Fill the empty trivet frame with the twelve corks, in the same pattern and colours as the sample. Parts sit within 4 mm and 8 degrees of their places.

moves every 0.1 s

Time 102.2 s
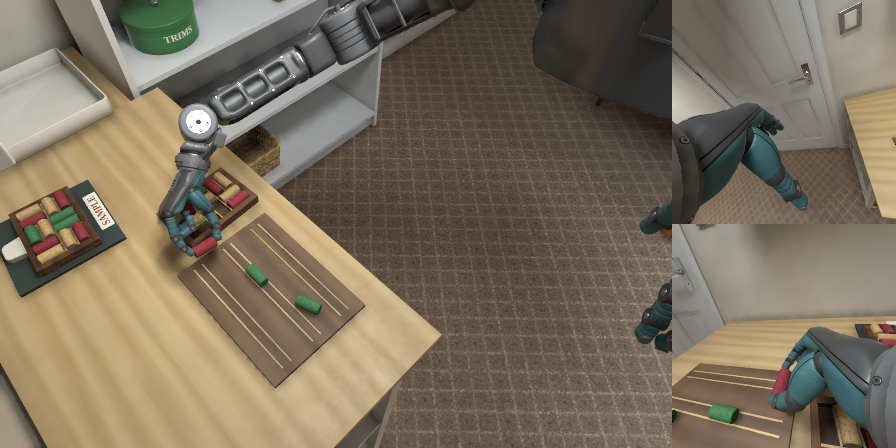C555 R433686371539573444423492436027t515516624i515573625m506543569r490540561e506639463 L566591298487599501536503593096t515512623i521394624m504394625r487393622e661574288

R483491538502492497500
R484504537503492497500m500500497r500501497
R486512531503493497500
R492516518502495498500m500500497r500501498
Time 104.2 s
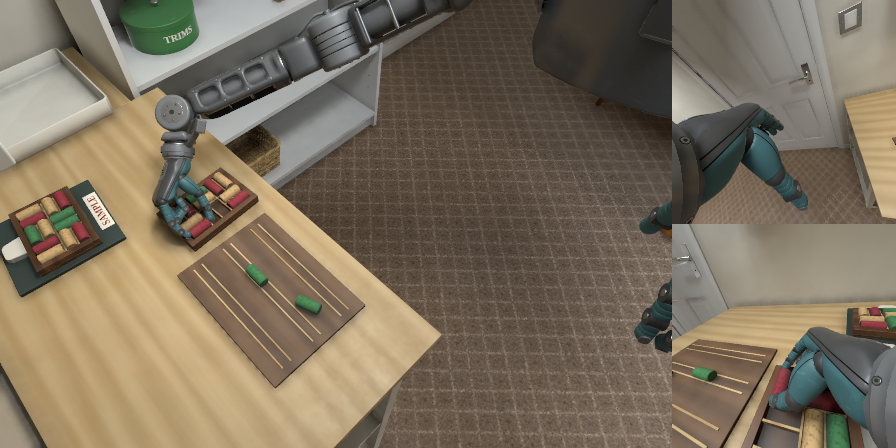C555 R426695387549573452431498427028t515516625i515573625m506545563r490542556e500636453 L566591298488599501536503593096t515512623i521394624m504394625r487393622e661574288

Rt500499500i500501500m500499500
Rt500497500i500503500m500499501
Rt500495500i500506500
Rt500488500i500515500m500499505r500499505
Rt500493500i500512500m500499507r500498506
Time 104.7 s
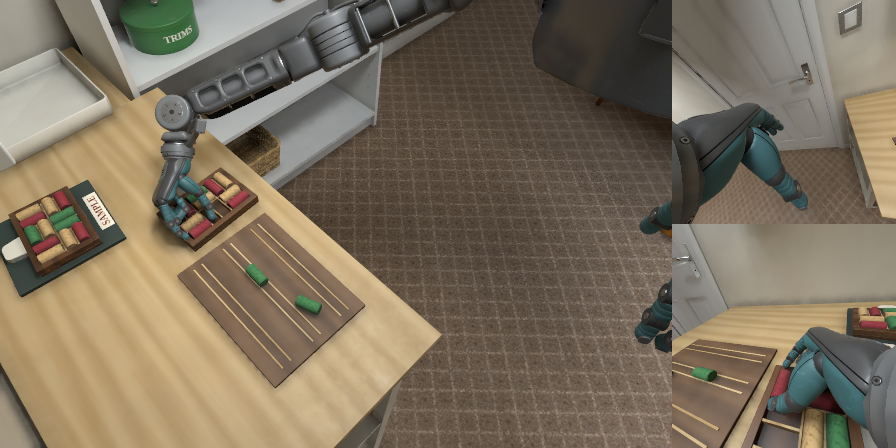C555 R426695387549573452431498427038t514509625i515581626m506544565r490542557e500636453 L566591298488599501536503593096t515512623i521394624m504394625r487393622e661574288

Rm500499507r500498506
R500497500i500501500m500501505r500499505
R500488500m500501504
R501478499502501500500t500501500
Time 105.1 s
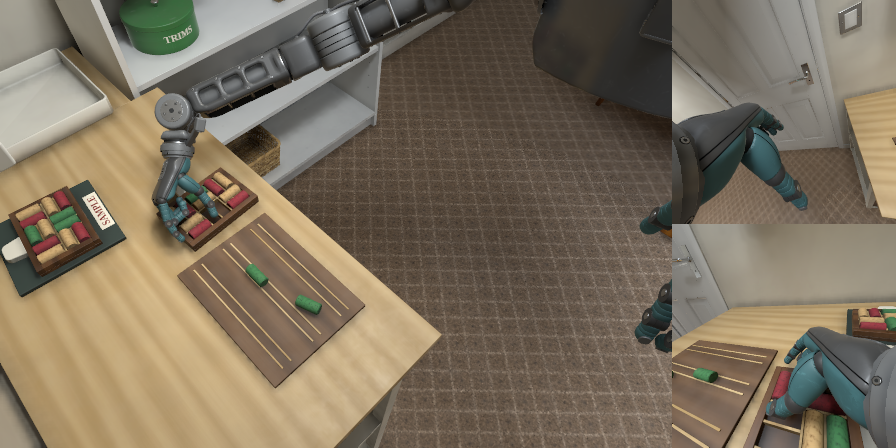C555 R426693387549573452431498427045t515505625i515588626m506543573r490540565e500636455 L566591298488599501536503593096t515512623i521394624m504394625r487393622e661574288

R506471497507504500500r500500501
R512468494511507499500e501477540
R517472491513510497500
R519478489513512496500
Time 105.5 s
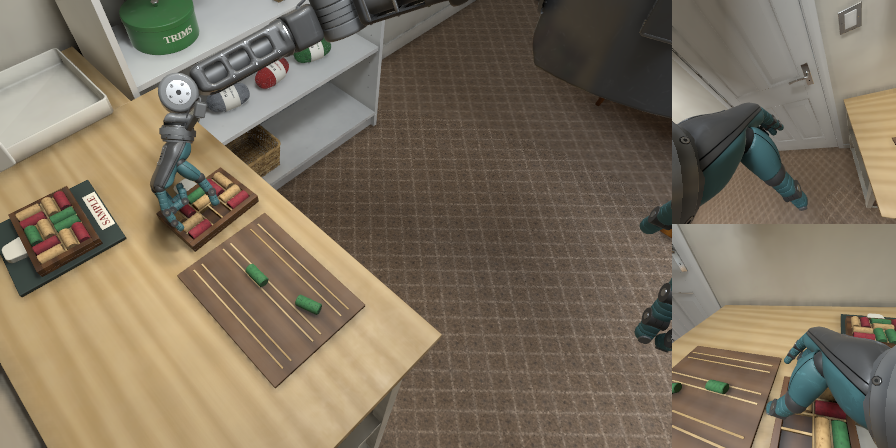C555 R430682386546578457426507433045t515506625i515588626m506544574r490540566e500627469 L566591298488599501536503593096t515512623i521394624m504394625r487393622e661573288

R522484487511514496500
R524487487508516496500
R525489487506517496500
R526491487504518497500
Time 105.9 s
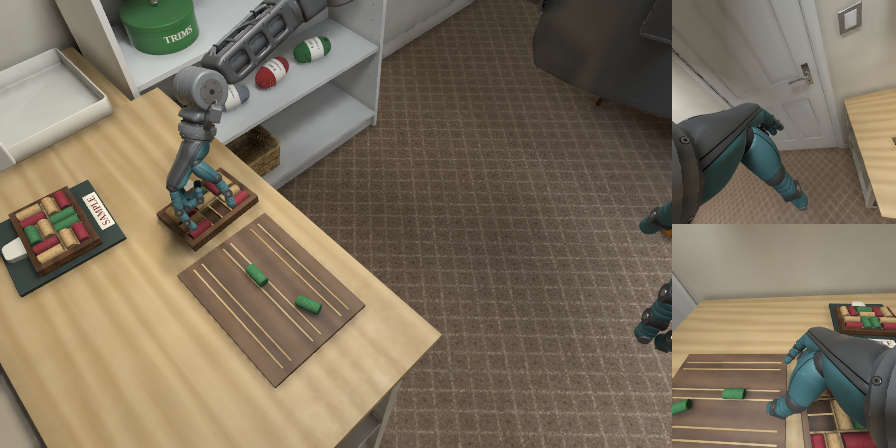C555 R440676380542582460414522455045t515506625i515588626m506544574r490540566e499614478 L566591298488599501536503593096t515512623i521394624m504394625r487393622e661573288

R526493486502518498500
R527495487500519498500
R526496487499519500500
R526498488498519502500e509513505
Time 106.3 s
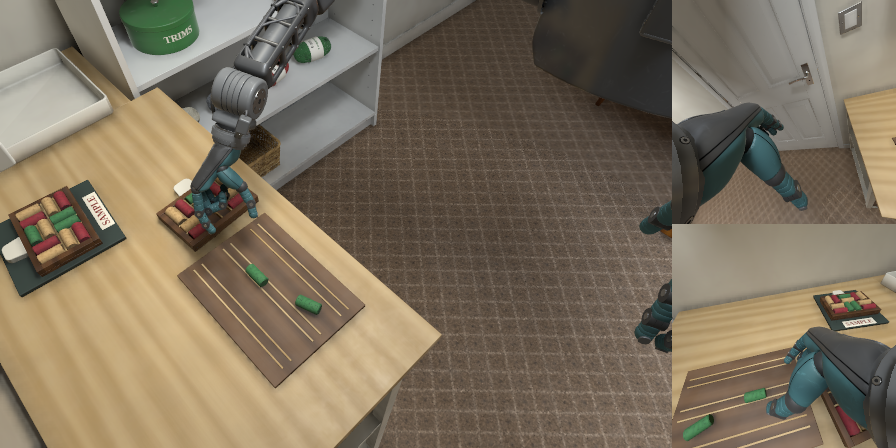C555 R451673374531582451405524479045t515506625i515588626m506544574r490540566e501613482 L566591298488599501536503593096t515512623i521394624m504394625r487393622e661573288

R526499487497518503500e510518502
R525500488497518504500e511523499
R525500487497518505500e511527495
R525502487497518506500e511530491
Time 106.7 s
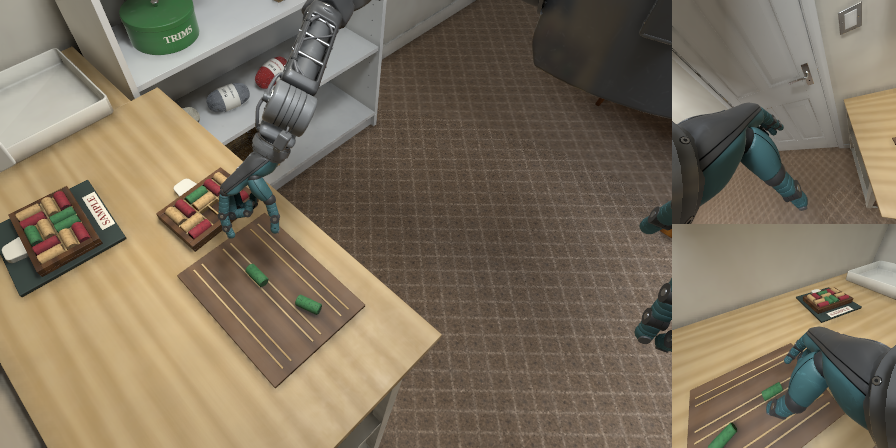C555 R461673368512581443402518504044t515506625i515588626m506544574r490540566e506623482 L566591298488599501536503593096t515512623i521394624m504394625r487393622e661574288

R525503487497518507500e512533486
R525503486497517507500
R526505485497517507500
R528507484497516508500
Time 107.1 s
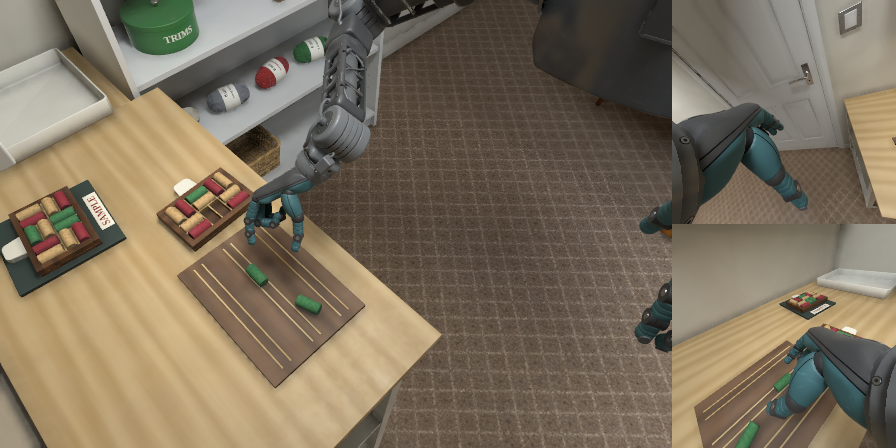C555 R471675362489579439405509529044t515506625i515588626m506544574r490540566e512638474 L566591298488599501536503593096t515512623i521394624m504394625r487393622e661574288

R532512481498515508500e522540468
R534517478498513507500e522536465
R531525477
R524531480
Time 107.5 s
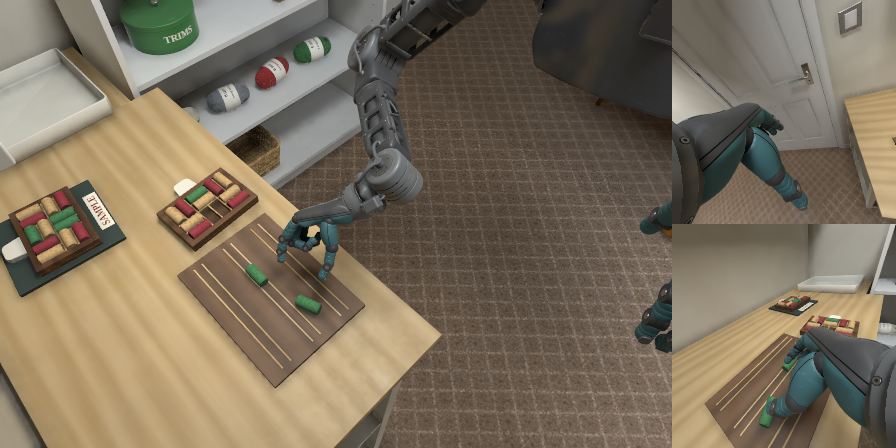C555 R483682353471575441411501545044t515506625i515588626m506544574r490540566e521653461 L566591298488599501536503593096t515512623i521394624m504394625r487393622e661574288

R512529487
R503521492
R499511497
R500504500500500500500
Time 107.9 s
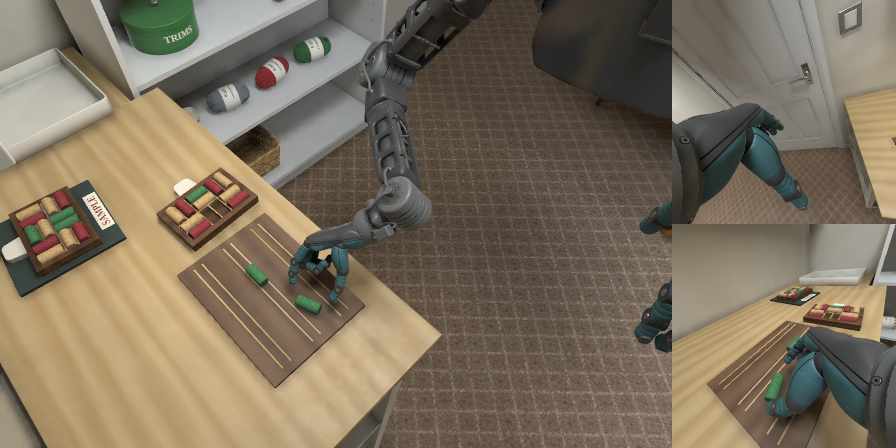C555 R486691349471575441411501545044t515506625i515588626m506544574r490540566e525657457 L566591298488599501536503593096t515512623i521394624m504394625r487393622e661574288

hold
R500500500
R499501499t500503500i500497500
R498505496
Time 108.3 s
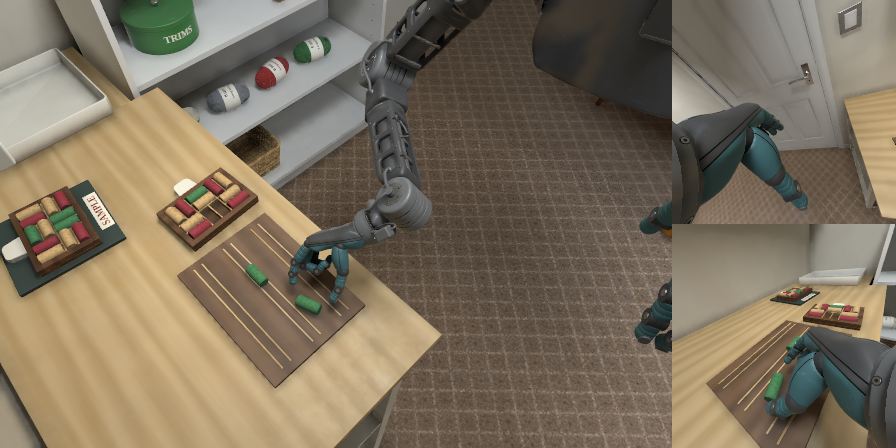C555 R486691349471575441411501546044t515507625i515587626m506544574r490540566e525657457 L566591298488599501536503593096t515512623i521394624m504394625r487393622e661574288

R498509493500501501500t500503500i500497500e499502491
R498511492t500503500i500497500
R497510493501501501500t500503500i500497500
R497508495t500503500i500496500
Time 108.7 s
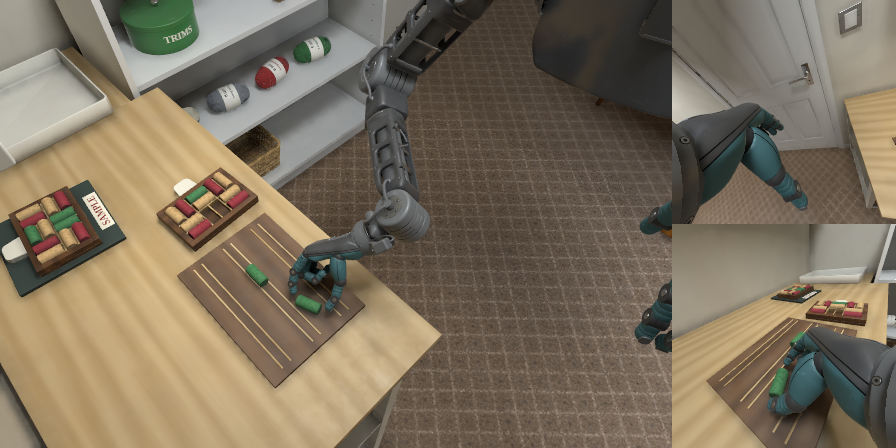C555 R485696346469575442412500547038t515511625i515583626m506544574r490540566e525658453 L566591298488599501536503593096t515512623i521394624m504394625r487393622e661574288

R498505497t500503500i500496500
Rt500503500i500496500
Rt500503500i500494500
Rt500504500i500494500
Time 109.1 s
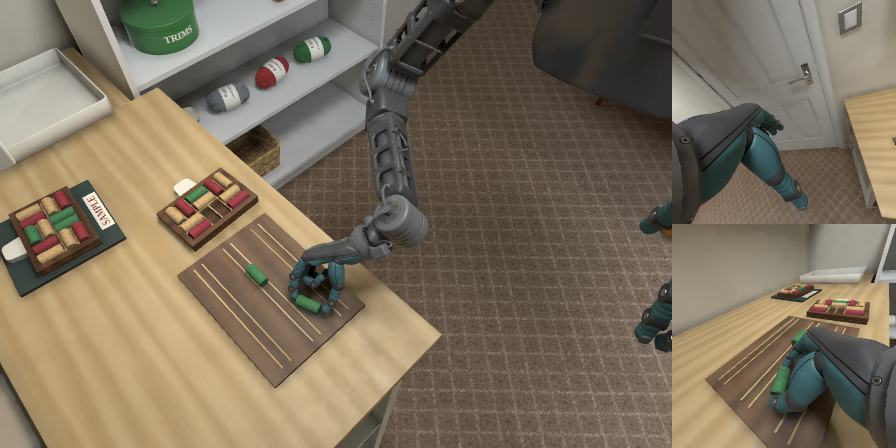C555 R485697346469576442412500547032t514514625i515579626m506544574r490540566e526658452 L566591298488599501536503593096t515512623i521394624m504394625r487393622e661574288

R500500499i500493500
Rt500504500i500493500
R500498500t501503499i501495499
R499490502t501509499i501492498m500500497r500501498
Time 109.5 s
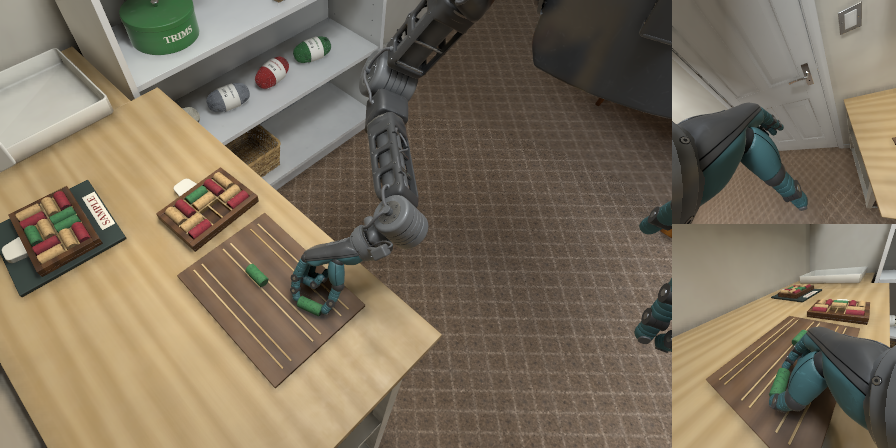C555 R485697345469575442412500547028t514515625i515573626m506544574r490540566e526658452 L566591298488599501536503593096t515512623i521394624m504394625r487393622e661574288

R495482505500501500500t501511498i501490497r500500497
R485478514500502501500i501491498m500500497r500500497
R475479524500503502500t501512498i501490498m500500497r500500497e487487519
R468484532501505502500t501511499m500500497r500500497e485483524
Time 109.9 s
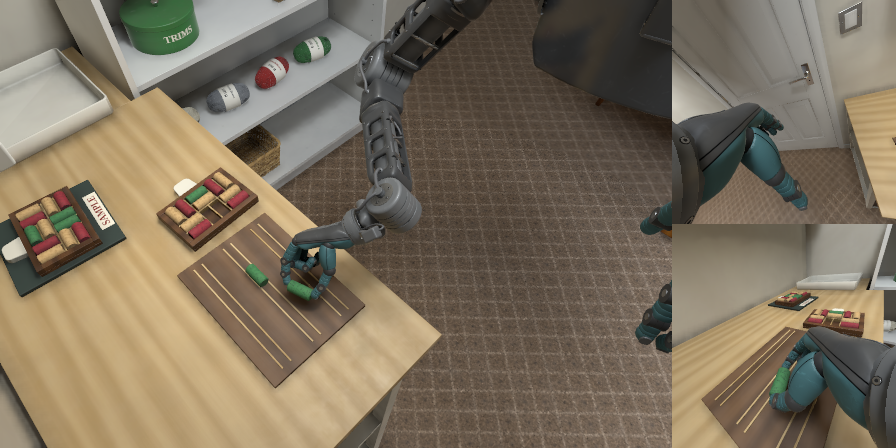C555 R479688351467575443413499549027t515516624i515573625m506544570r490540562e522655457 L566591298488599501536503593096t515512623i521394624m504394625r487393622e661574288

R465489534501505501500m500500497r500500497e487482525
R464494535501505501500e490482526
R464496536501505502500m500500497r500501497e491481525
R464497536501505502500e492481524
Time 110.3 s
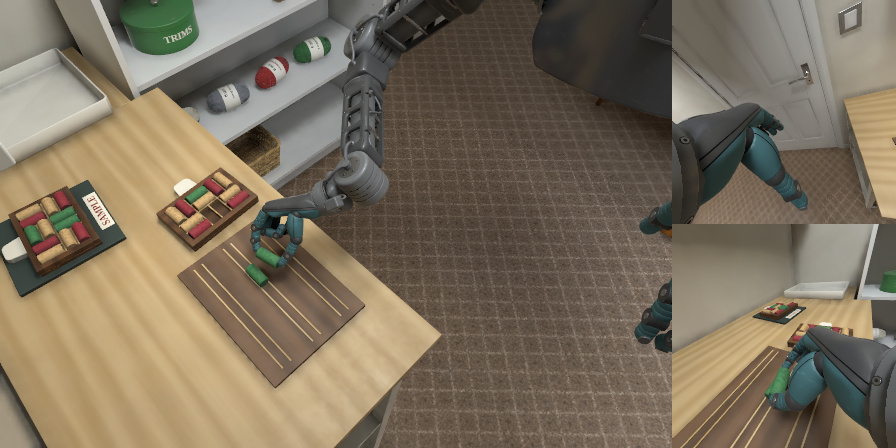C555 R466685364462575446416497554027t515516624i515573625m506544567r490540559e518647468 L566591298487599501536503593096t515512623i521394624m504394625r487393622e661574288

R464498535500505502500m500500497r500501498e494481522
R464500536501505502500e495482520
R464501536501506502500t500511499m500501498r500501499e496483518
R463502536501506502500e497486516
